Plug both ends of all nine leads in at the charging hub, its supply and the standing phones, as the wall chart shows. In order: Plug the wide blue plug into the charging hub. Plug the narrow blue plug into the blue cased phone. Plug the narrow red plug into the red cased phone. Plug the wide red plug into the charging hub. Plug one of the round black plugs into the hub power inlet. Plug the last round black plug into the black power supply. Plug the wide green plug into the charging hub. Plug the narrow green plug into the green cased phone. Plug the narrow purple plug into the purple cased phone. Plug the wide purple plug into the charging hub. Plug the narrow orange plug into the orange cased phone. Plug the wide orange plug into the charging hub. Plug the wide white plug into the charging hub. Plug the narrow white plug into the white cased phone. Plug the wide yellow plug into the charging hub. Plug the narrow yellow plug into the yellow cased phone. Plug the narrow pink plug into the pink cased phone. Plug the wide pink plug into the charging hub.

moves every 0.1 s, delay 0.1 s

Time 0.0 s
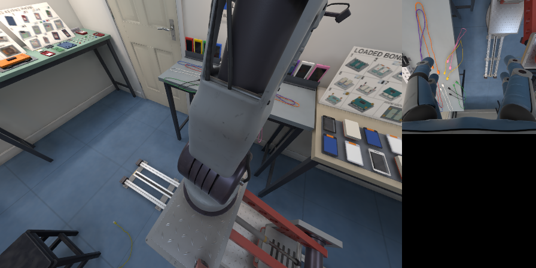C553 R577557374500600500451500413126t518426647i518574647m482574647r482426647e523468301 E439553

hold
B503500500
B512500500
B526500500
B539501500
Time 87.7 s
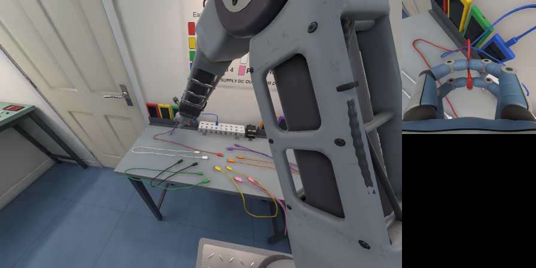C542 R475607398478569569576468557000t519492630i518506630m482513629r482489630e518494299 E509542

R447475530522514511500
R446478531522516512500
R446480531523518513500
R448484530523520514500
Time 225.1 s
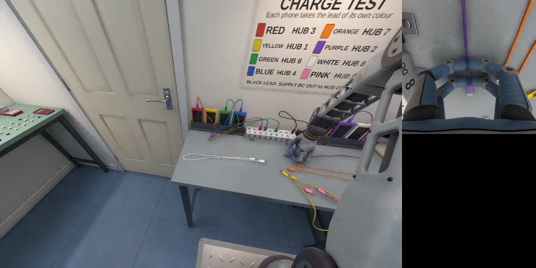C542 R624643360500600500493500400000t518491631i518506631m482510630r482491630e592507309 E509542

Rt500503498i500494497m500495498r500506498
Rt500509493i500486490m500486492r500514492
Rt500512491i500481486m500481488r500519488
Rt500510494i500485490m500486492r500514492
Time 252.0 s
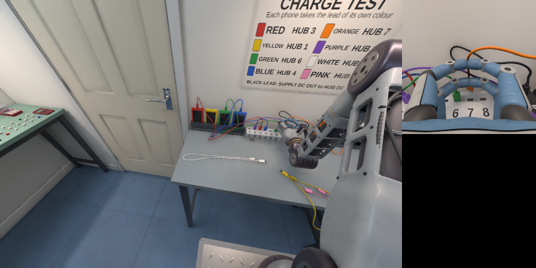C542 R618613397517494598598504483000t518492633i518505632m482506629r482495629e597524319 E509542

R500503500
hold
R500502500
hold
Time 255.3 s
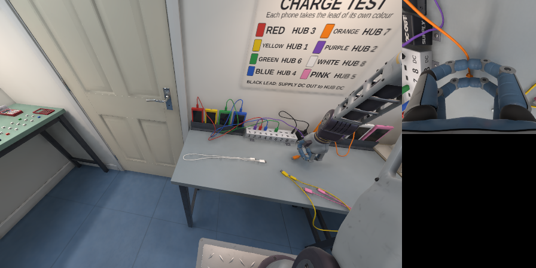C542 R629633354514597519502518402000t518493632i518505633m482505629r482495629e589495297 E509542

R501512495489513510500
R501508497492509507500
R501504499496505504500
hold
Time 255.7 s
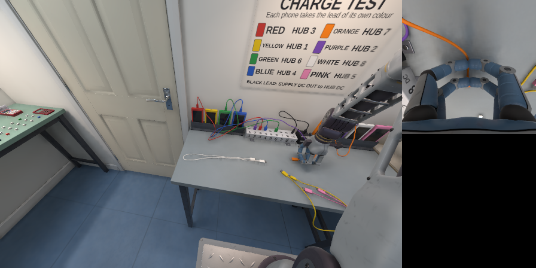C542 R629639351500600500481500402000t518493632i518505633m482505629r482495629e595503303 E509542

hold
hold
R500501501
R500503501
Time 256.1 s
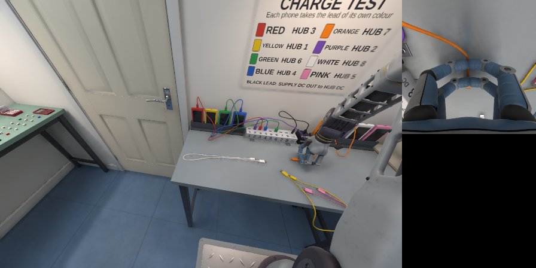C542 R629639351500600500480500402000t518493632i518505633m482505629r482495629e595503303 E509542

R500506500
R499507500
R499507500
R500506500
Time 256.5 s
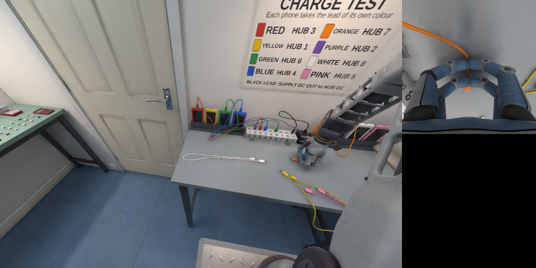C542 R629641351500600500480500402000t518493632i518505633m482505629r482495629e595504304 E509542

R500505499
R500500500
hold
hold
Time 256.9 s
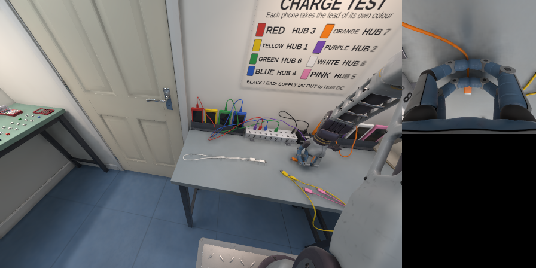C542 R629642351499600500480500402000t518493632i518505633m482505629r482495629e596505304 E509542

hold
hold
hold
hold
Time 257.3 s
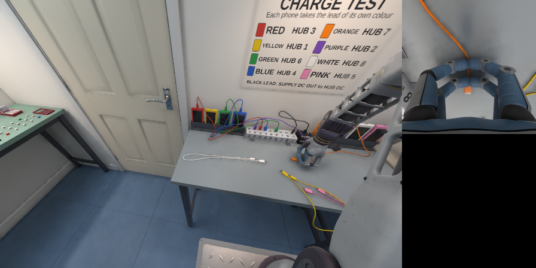C542 R629642351500600500480500402000t518493632i518505633m482505629r482495629e596505304 E509542

Rt501516488i500476480m500482488r500518487
Rt501505494i500490489m500494495r500505494
Rt501487498i500512497m500514501r500486501
R500500500t500477499i500525498m500525502r500475502
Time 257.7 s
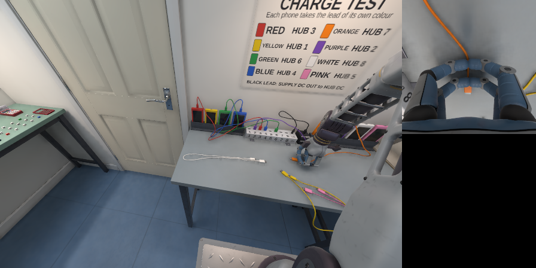C542 R629642351500600500480500402000t518492631i518506632m482505628r482494629e595505304 E509542

Rt500475501i500528499r500476502
Rt500485501i500519501m500517501r500483501
Rt500495500m500507500
hold
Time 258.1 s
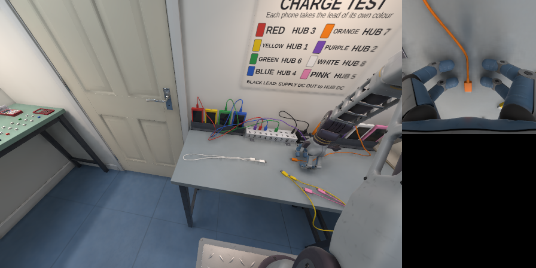C542 R629642351500600500480500402046t518468631i518530630m482529631r482471631e595505304 E509542

R500499500t500501500
R500498500
R500496500
R500492500
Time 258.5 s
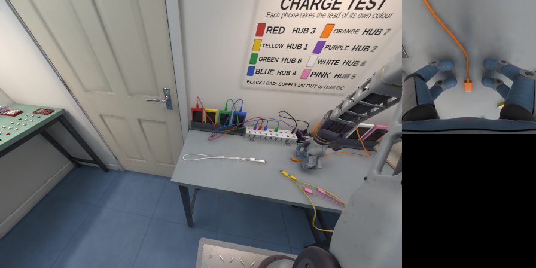C542 R629641351500600500480500402046t518469631i518531631m482531631r482469631e595505304 E509542

R500489500
R500490500
R500492500
R500490500
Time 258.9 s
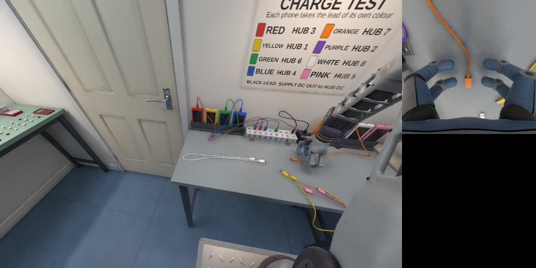C542 R629638351500600500480500402046t518469631i518531631m482531631r482469631e594502303 E509542

R500489500
R500490500
R500493500
hold
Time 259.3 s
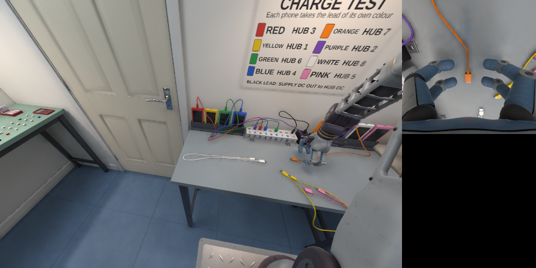C542 R629634351500600500480500402046t518469631i518531631m482531631r482469631e593500301 E509542

hold
R500500500
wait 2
R500505500t500501500i500498500m500498500r500502500
R500510500t500504500i500495500m500495500r500505500
R500513501500501500500
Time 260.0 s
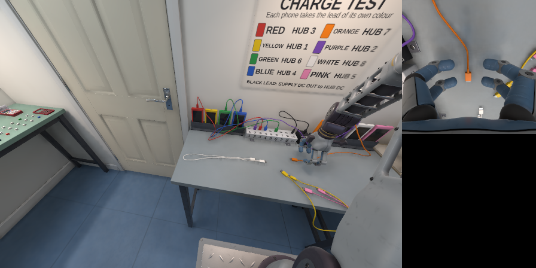C542 R629634351500600500480500402045t518469631i518531631m482530631r482470631e593501301 E509542

R500512501t500504499i500495500m500495500r500505500
R500512501500501499500t500505499i500495500m500495500r500505500
R500511500t500504500i500495500m500495500r500505500
R500510501i500495500m500495500r500505500
